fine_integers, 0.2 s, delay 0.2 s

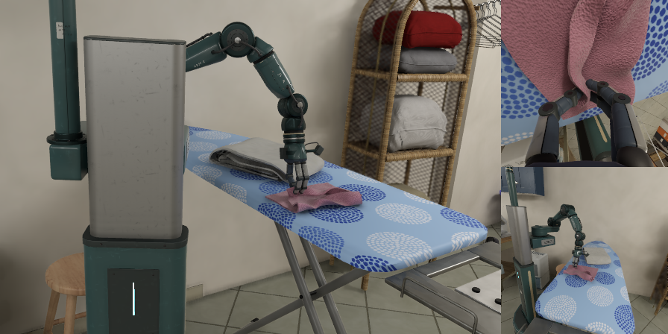R 140 -397 933, -22 -10 -97, -89 -39 24, 1, tips 0 -7 122, 10 8 123, -10 8 123. Camera -1167 -163 1385, 95 -8 -29, -6 -100 6
14037,-39700,93336,24570,-15998,-1965,114,0,-727,12187,967,813,12310,-967,842,12268

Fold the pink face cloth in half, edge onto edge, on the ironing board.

14017,-39727,93313,24575,-15986,-1970,3895,0,-2904,12232,967,2740,12340,-967,2772,12305
